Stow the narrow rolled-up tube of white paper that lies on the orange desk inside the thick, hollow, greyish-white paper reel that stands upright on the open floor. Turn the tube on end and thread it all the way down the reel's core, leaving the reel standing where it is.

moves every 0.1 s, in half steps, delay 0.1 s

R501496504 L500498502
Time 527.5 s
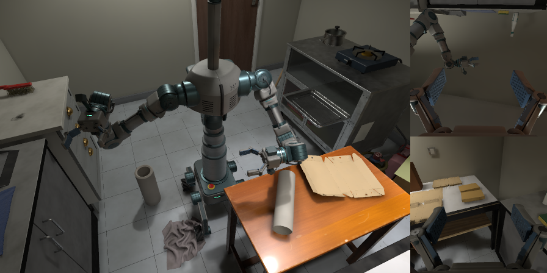C543 R403624373502507400400501498096e380689457 L530675396401507486514499401096e600717467

L498512500501496498500
L494534499503492495500
L491560498506484492500
L492584494510478489500
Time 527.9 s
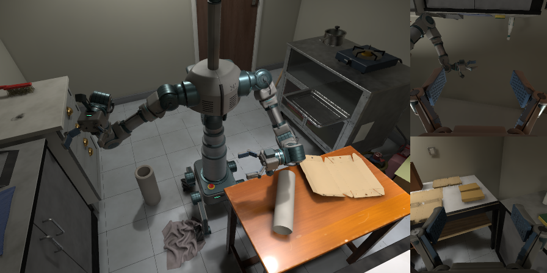C543 R403624373502507400400501498096e380689457 L529683395403511480520501402096e600719471

L498594492511474487500
L503594495513472485500
L514588497513470485500
L522580497513472485500
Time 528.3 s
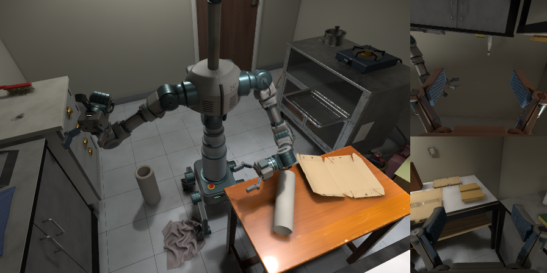C543 R403624373502507400400501498096e380689457 L529702394409522464538506408096e601724480

L531570501513472485500
R502496501 L539560507513470485500
L546548514513470485500
L554540520513472485500
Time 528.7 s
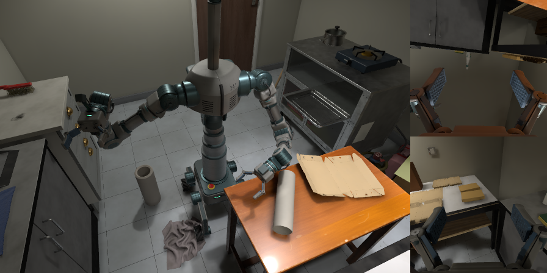C543 R403624373502507400400501498096e380689457 L537718394424538447560510421096e604727493

L563530524513472485500e512504544
L570520529513472485500e494510545
L576510536515472484500e472520546
L581500541515472484500e457524543
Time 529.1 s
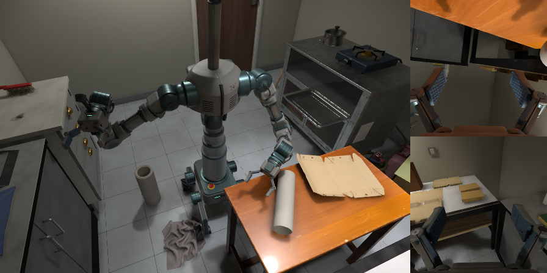C543 R403624373502507400400501498096e380689457 L550723399439550438575509434096e605728502

L587490546513472485500e448524535
L587482549513472485500e448524522
L587476549513474487500e448520506
L586470550511478487500e451516491
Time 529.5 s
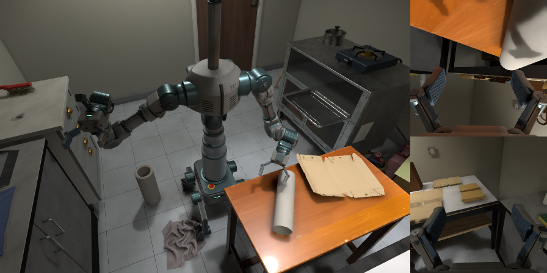C543 R403624373502507400400501498096e380689457 L569721409459561432588505452096e595733511

L577466548512480489500e474506486
L566468544510482491500e507496488
L553470535506488492500
L541476525505492495500
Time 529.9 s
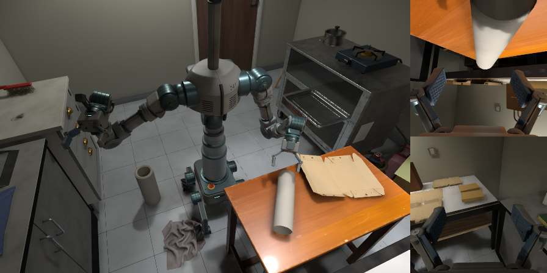C543 R403624373502507400400501498096e380689457 L585714419474569432594502466096e590734510

L526482516503494497500
L510492508501498498500
hold
hold
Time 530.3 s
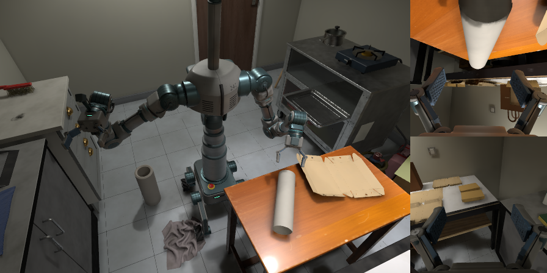C543 R403624373502507400400501498096e380689457 L589712422478570432595500469096e594733510

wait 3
L503496503
hold
hold
L501500504
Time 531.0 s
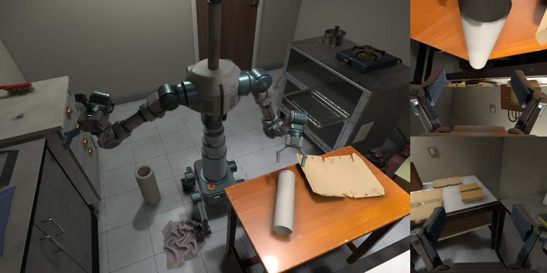C543 R403624373502507400400501498096e380689457 L589711422478571433595500469096e594733510

L503514503
L505532505500502500500
L509550504
L509564504500502502500
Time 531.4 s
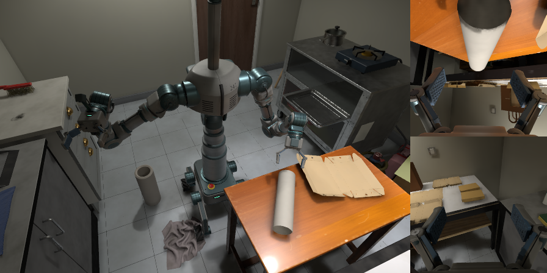C543 R403624373502507400400501498096e380689457 L590715422478571433595500468096e592734513

L507570504
L505568503500500500500
L502558501
L500548502
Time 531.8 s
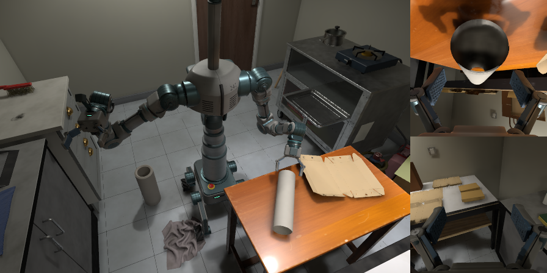C543 R403624373502507400400501498096e380689457 L591730422476571433594501467096e586735523

L500534502
L500522500
L500510502
hold
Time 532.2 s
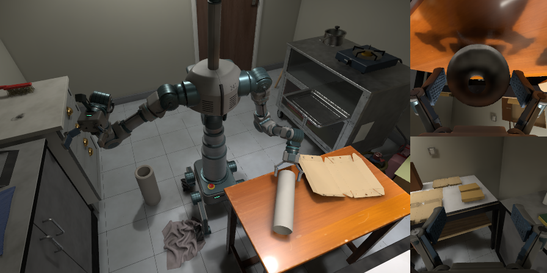C543 R403624373502507400400501498096e380689457 L591739422477571433595501467096e583735527

hold
L502498501500500500460
L502498500500500500460
L500498502500500500460
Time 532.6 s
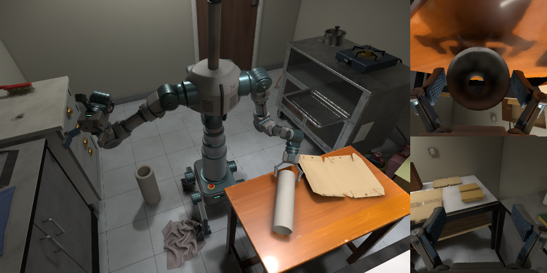C543 R403624373502507400400501498096e380689457 L591739422477571433595501467093e582735527

L500498502500500500464
R503498503 L502494501e508498500
R512502499500496502500 L507474503
R525508492503492503500 L513450503500500498500
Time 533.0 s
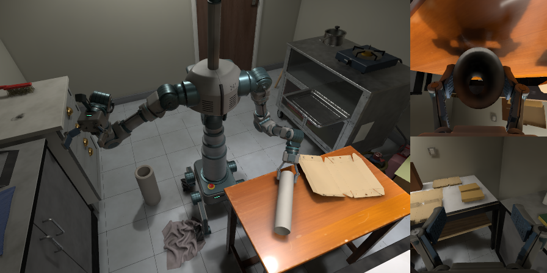C543 R403624373502507400400501498096e380690457 L591739422477571433595500467063e583735527

R536516487505488505500 L519430502501506494500
R544522486507484504500 L521418503499514488500
R548524487507482504500 L524420505499520480500
R546524487506484507500 L524428505500524475500
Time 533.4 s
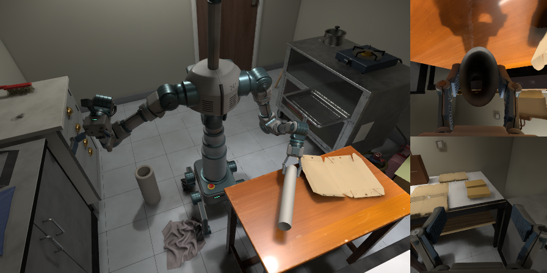C543 R410628370511511401401498489096e379689457 L595725422477572435593495463052e592733520

R547526489506484507500 L524432505500524475500
R547526491507482504500 L524434505498526474500
R547526491507482504500 L523436503498526474500
R545526492507484504500 L523436503500526473500e582442475
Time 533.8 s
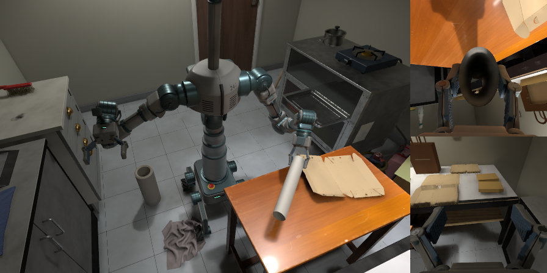C543 R421634367523517404403495476096e379689456 L600711423480577439581478446052e609726511

R546528493505484505500 L526438504500524473500e597422494
R549528497506482507500 L526440506498524476500e598410506
R549528499508482506500 L526442504498526476500e589406510
R547528497508484506500 L526442504498526474500e571410506
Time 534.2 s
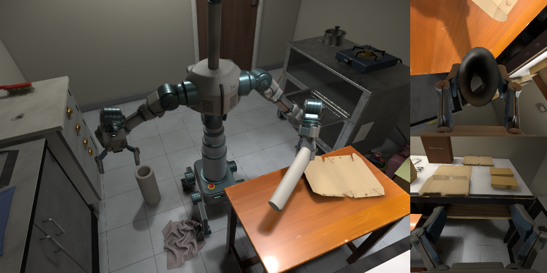C543 R431642365534523409407492464096e379687456 L605698424485581443563463432052e629710509

R545528500505484505500 L526444504498526474500e557412507
R546530502507484504500 L528446504500526475500e546420506
R546530504507482504500 L528446506500524475500e533436499
R544530504505482505500 L526450506498524474500e528436504
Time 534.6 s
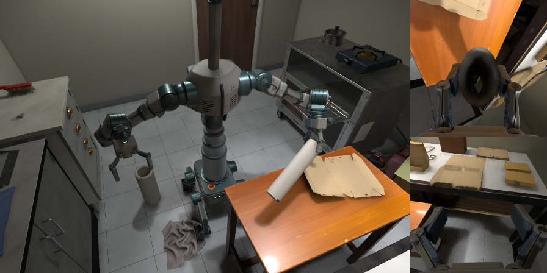C543 R441649364543529415412491453096e378685455 L611686424491583446540453421052e642691510

R544530504507484504500 L526452504498526474500e527430510
R543530507508484506500 L526452504498526476500e520444506
R543530508506482507500 L528454506498524476500
R543532510505482505500 L528456506500524473500
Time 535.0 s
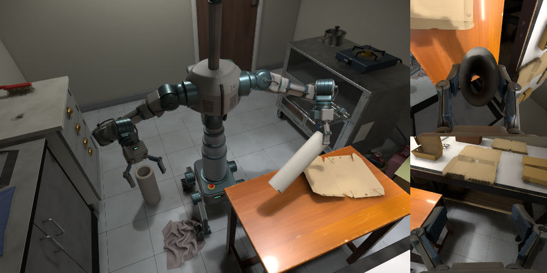C543 R451656364552536422419490442096e377681454 L616676425497584446514447416052e648677511

R542530513507484504500 L526458504500524473500e509454504
R542530513508484506500 L526460504498524474500e509452512
R542532515508482506500e491462490 L528462506498524474500
R543534517507482504500 L528464506500524473500
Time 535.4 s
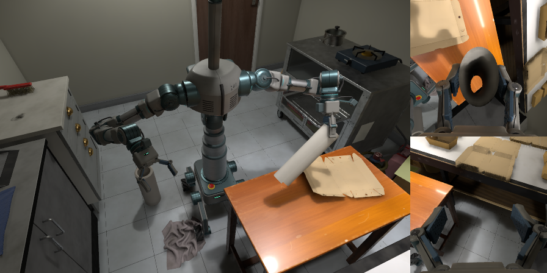C543 R461664366559542431428490432096e376677452 L622667425504584446487447416052e650667513

R539530518507484504500 L528464504500524473500
R537532518507484504500 L528466504500524473500
R538532520507482504500 L528468506500526473500
R536530522507482504500 L528470506500526473500
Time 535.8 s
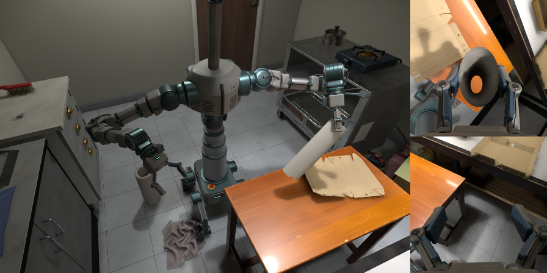C543 R470672370566548442438491422096e375670449 L629660426511583445460453421052e651663513

R535530525508482506500 L528472506498524474500
R533530525506482507500 L526474506498524474500
R533530525505484505500 L526476506500524473500
R533530525507484504500 L528476506500524473500
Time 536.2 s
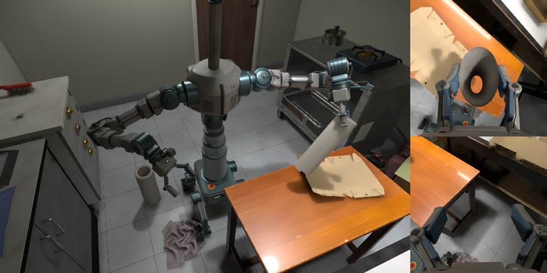C543 R478679374570554453449493414096e378673445 L635655426517580442437463432052e651660516

R529530528508484506500 L530478503500524473500
R527528529508482506500 L528482504500524473500
R528528531507482504500 L526484506500524473500e498490525
R526526531507484504500 L526486506500524473500e498502517
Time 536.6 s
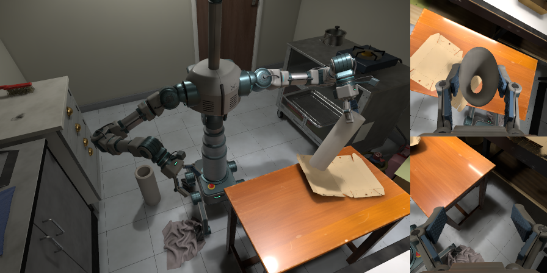C543 R485686380573559466461495408096e382679441 L642651427521576439419479445052e651656521

R521524528507486504500 L524490505500522475500e498514511
R518520523505488505500 L522492505499520480500e498524500
R513514520505490503500 L516494507500516484500e499524496
R508510517504492501500 L511498504499510488500e499518494
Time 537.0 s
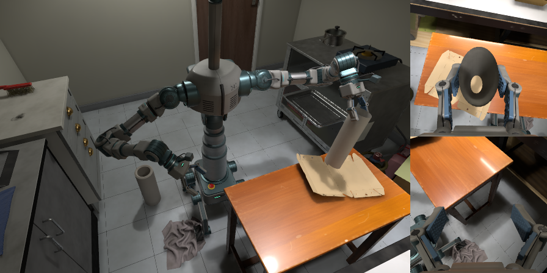C543 R490692386574563476471498404096e386683438 L647648427524572435408495461052e650659524

R504504507
L499496504
R497498503 L497496505500500500500
hold
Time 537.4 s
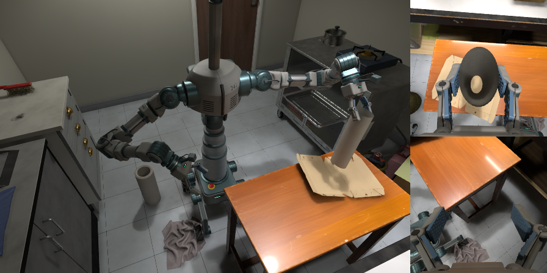C543 R492694388574564480474500403096e387685437 L649649427525570433406499465052e650662523

B500500499
B496502493
B489506482
B481511468
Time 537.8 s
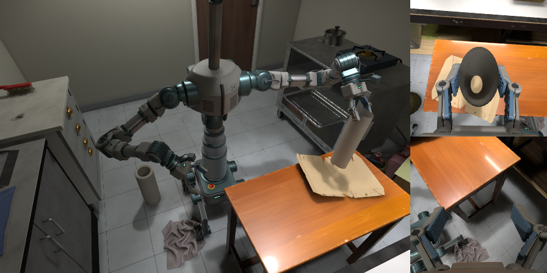C543 R491694388574564480473500404096e386684439 L648649426524571433406499466052e650662522

B474515456
B468519446
L506500506500502500500 B463522438
B459525431
